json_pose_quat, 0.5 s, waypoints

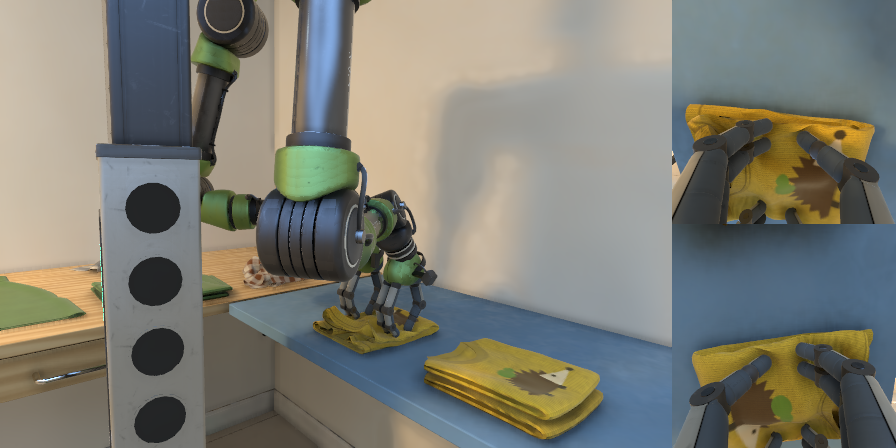R 338 -28 831, -7 -1 -100, -99 -11 7, 26, tips 0 -22 146, 12 21 147, -12 21 147. L 324 96 830, -7 -1 -100, 99 11 -7, 26, tips 0 23 146, 12 -21 147, -12 -21 147. Base. Camera -178 -701 1133, 48 87 -12, 88 -48 2
{"right": {"position": [0.338, -0.028, 0.831], "rotation": [0.027, 0.745, -0.666, -0.021], "gripper": 0.026, "thumb": [0.000, -0.022, 0.146], "index": [0.012, 0.021, 0.147], "middle": [-0.012, 0.021, 0.147]}, "left": {"position": [0.324, 0.096, 0.830], "rotation": [0.024, -0.667, -0.745, 0.028], "gripper": 0.026, "thumb": [0.000, 0.023, 0.146], "index": [0.012, -0.021, 0.147], "middle": [-0.012, -0.021, 0.147]}, "base": [0.000, 0.000, 0.000]}

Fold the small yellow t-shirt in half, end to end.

{"right": {"position": [0.331, -0.029, 0.829], "rotation": [0.023, 0.745, -0.666, -0.021], "gripper": 0.092, "thumb": [0.000, -0.062, 0.142], "index": [0.012, 0.046, 0.147], "middle": [-0.012, 0.048, 0.146]}, "left": {"position": [0.318, 0.096, 0.829], "rotation": [0.023, -0.666, -0.745, 0.024], "gripper": 0.090, "thumb": [0.000, 0.060, 0.142], "index": [0.012, -0.046, 0.146], "middle": [-0.012, -0.046, 0.147]}}
